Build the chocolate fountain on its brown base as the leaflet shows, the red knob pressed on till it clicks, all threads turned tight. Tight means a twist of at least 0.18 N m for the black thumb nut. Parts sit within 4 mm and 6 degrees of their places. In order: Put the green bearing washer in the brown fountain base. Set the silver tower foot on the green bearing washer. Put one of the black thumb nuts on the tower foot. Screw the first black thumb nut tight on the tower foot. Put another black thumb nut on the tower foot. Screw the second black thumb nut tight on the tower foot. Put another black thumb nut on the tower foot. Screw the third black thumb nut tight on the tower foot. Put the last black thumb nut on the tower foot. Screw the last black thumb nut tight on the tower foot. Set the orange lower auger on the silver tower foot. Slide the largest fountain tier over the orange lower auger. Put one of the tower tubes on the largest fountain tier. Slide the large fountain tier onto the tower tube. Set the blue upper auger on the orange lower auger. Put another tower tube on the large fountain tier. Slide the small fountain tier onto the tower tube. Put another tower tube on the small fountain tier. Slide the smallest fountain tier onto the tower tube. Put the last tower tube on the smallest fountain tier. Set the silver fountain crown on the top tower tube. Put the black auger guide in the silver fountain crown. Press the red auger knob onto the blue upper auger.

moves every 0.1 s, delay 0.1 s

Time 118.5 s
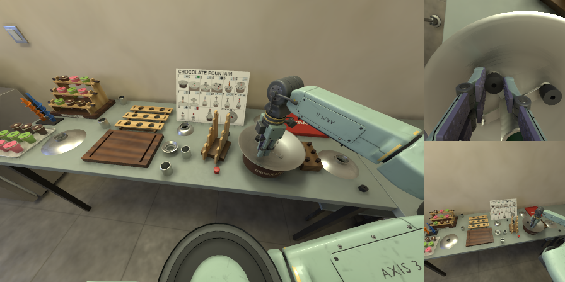C545 R549606344500600500497500600023e586548261

R501499499500553500510e496489497
R500499499500523500508
R500499499499489500500
R500496500500464500500
R500493501500449500500
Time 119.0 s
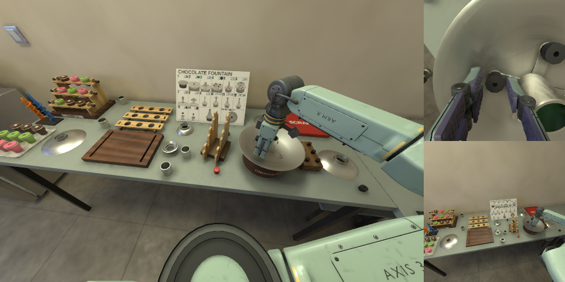C545 R549606344500600500552500586031e585546261

R501497500500444500500
R500504500500442500500
R500506500500441500500
R500504500500442499500e504521507
R500502500500442500500e503517505
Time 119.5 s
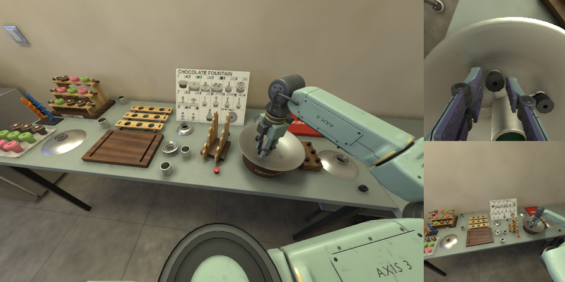C545 R550605344500600500453500588031e588555263

R500501500500447500486e500500500
R500500500500477500500
R500500500500511500500
R500500500500537500500
R500500500500551500500
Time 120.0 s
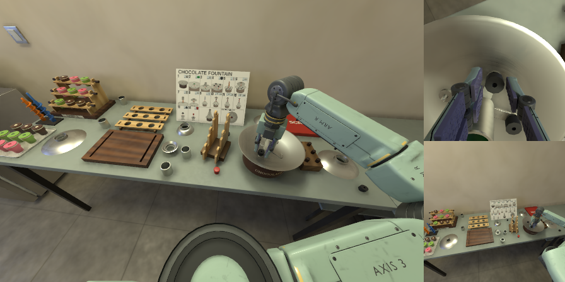C545 R550606344500600500413500550030e589557263

R500499499500557500500
R501499499500559500500
R501499499500559500500e495485497
R501499499500559500492e498495499
R501499499499559500500
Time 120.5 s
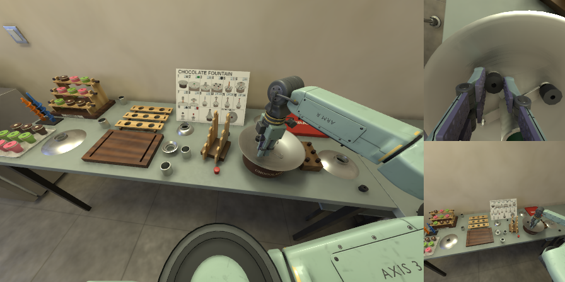C545 R550606344500600501497499600023e586548261

R500499499499553500510e494484499
R500499499499524500508
R500498499500489500500
R500495499500463500500
R500493500500448499500e505516505
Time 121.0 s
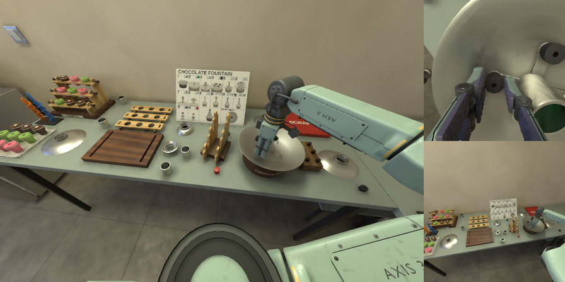C545 R550606344500600501552500585027e585545261

R500498501500444499500e506521506
R500503500499442500500
R500505500499443500500
R500504500500441500500
R500503500500442500500
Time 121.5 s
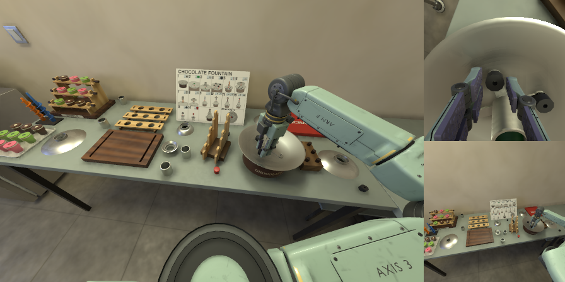C545 R550605344500600500463500593031e588555263

R500501500500448500486e502509502
R500500500500477500500
R500500500500511500500
R500500500500537500500
R500500500500552500500
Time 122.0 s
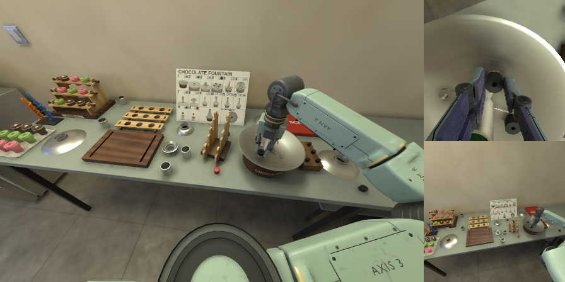C545 R550606344500600500413500549024e589559264

R500500500500558500492
R500500500500559500500
R500500500500559500500
R500500500500558500500e497491499
R500500500500557500500e499498500
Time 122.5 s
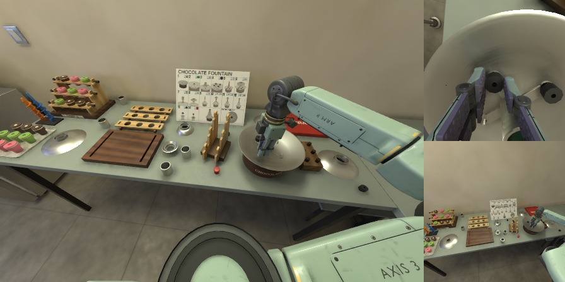C545 R549606344500600501499499600023e586548261

R501500500500554500500
R501500500500534500500
R501500500500512500500
R500500500500494500500
hold
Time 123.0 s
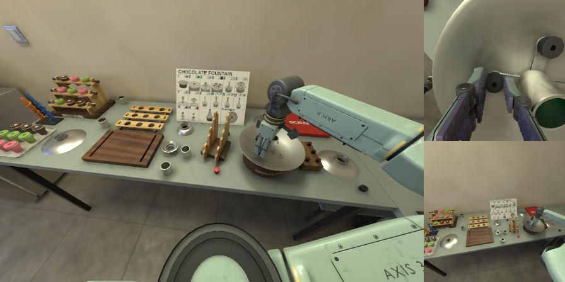C545 R550606344500600501565500576023e585545261

hold
hold
hold
R500500500500503500490
R500500500500507500500
R500500500500509500500
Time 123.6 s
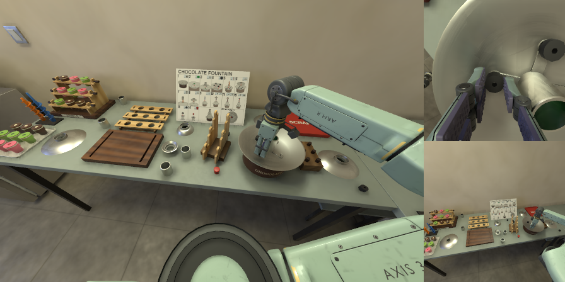C545 R550606344500600500561500579023e585545261

R500500500500508500500
hold
hold
R500500500500502500510
hold
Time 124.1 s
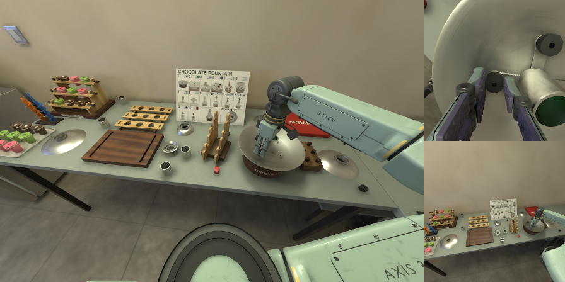C545 R550606344500600500568500574023e585544261

hold
hold
R500498500
R500490500
R500480500
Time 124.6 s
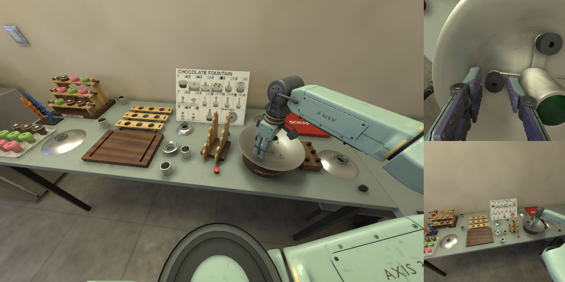C545 R550605344500600500569500573033e585544261

R500473500
R502472500500498500507
R512476499499494500500
R523480498499490499500
R537485496499486499500e504507492
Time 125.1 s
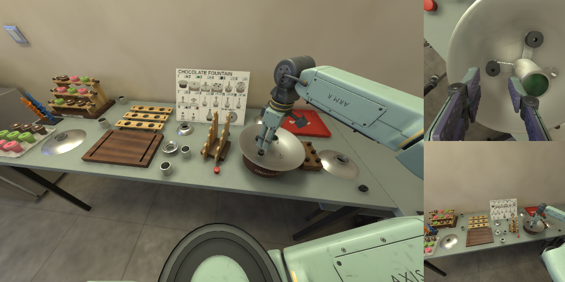C545 R552593344500600500566500575040e583539259

R546490494499485499500e506511490
R552496493499484499500e507513488
R551502492499484498500
R551507490499484498500
R549511489500484498500
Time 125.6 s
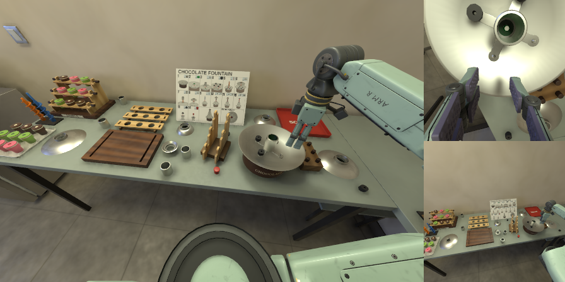C545 R576588341502600499542500591040e586545254

R550514487500483498500
R549517487500482498500
R548519487500482498500
R547520486500483499500
R546521485500483499500
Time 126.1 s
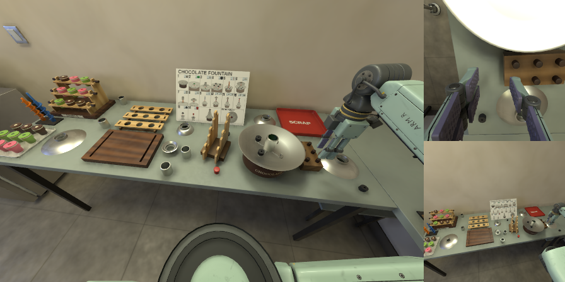C545 R603596334504600500511500599040e589553247

R544522486500482499500
R544522486500482499500
R544523485500483500500
R545522485500484501500
R544522485500484501500
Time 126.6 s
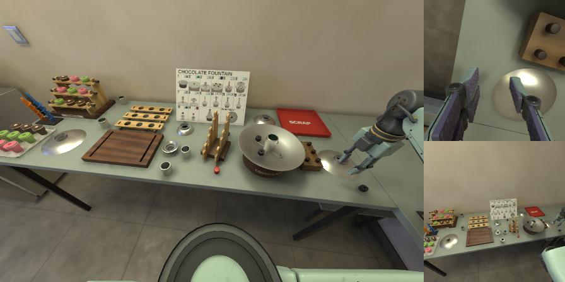C545 R627608326504600501479500598040e591562243

R540520486499485501500
R537518487499488501500
R529514490500492501500
R520510493500495501500
R510504497
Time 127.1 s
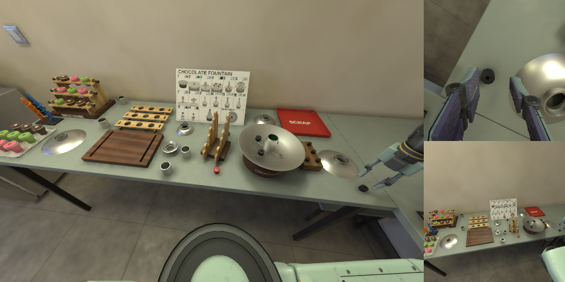C545 R649618318500600500456500590040e592568249

hold
hold
hold
R500508500500500499500
R500516500
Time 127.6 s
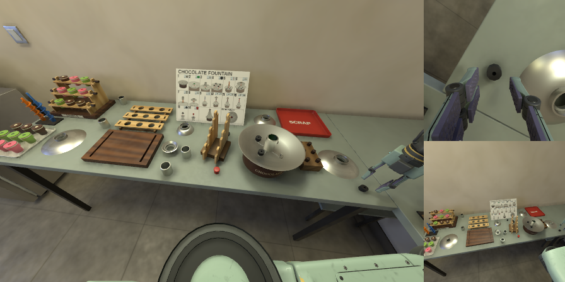C545 R651619318500600500454500589040e592568250

R500520500
R500519500
R500515500
R500511500
hold
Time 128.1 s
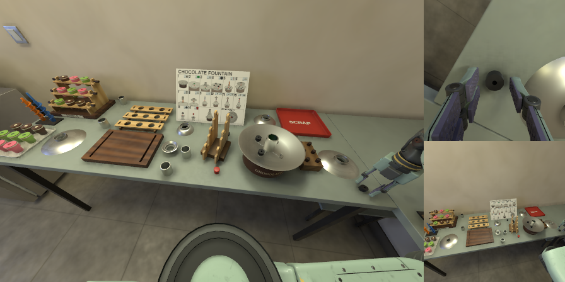C545 R651628318500600500454500589040e592573249

hold
R500500501500500500475
hold
R500500500
hold
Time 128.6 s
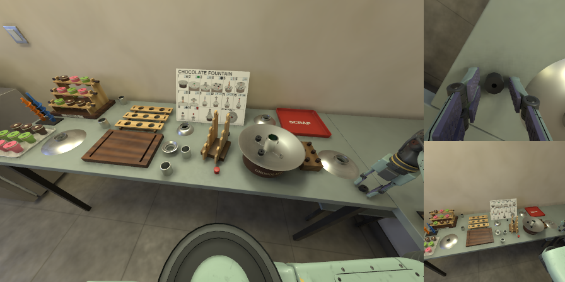C545 R651630318500600500454500589035e592573249

hold
hold
hold
hold
hold
